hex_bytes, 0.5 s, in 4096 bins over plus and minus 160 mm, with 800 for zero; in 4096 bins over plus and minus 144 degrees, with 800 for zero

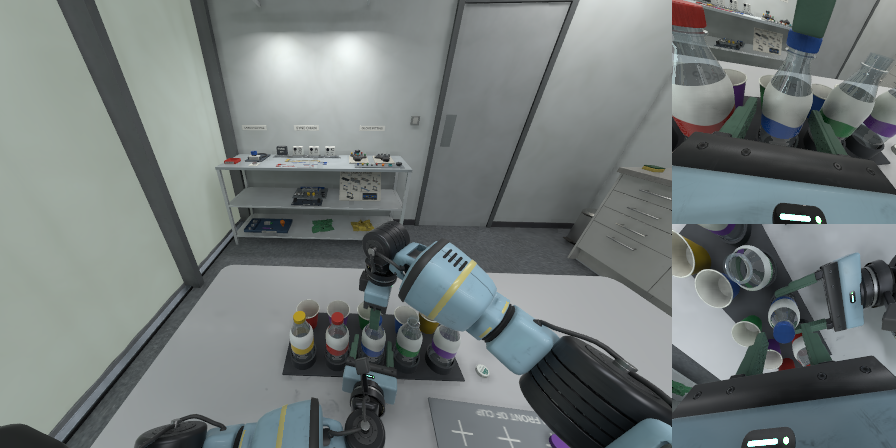R 98 454 361, 1 100 -1, -36 0 -93, 47. L 94 553 350, 22 18 96, 97 2 -23, 73. Base. Camera 646, 0 49 87, 100 0 0

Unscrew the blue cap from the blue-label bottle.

80480885780080080091B8018068B380080080080E800800800
